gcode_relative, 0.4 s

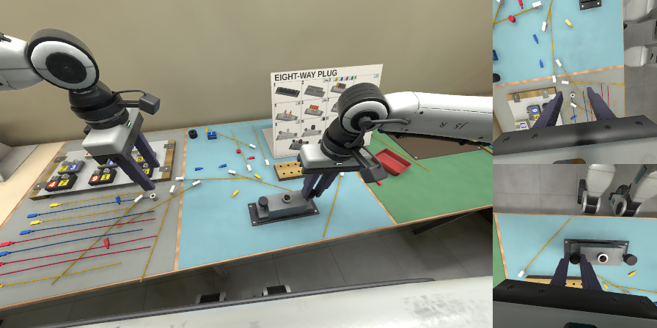R 363 -212 83, 0 0 -100, 3 100 0, 25. L 420 210 147, 0 0 -100, -100 -7 0, 61. Base. Head -6 50. Camera 147 -8 485, 64 -6 -76, -10 -100 0

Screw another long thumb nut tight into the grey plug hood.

T1 G91 G1 X0.1 Y-0.1 Z-0.2 A0.0 B0.0 C-44.9 S0.0
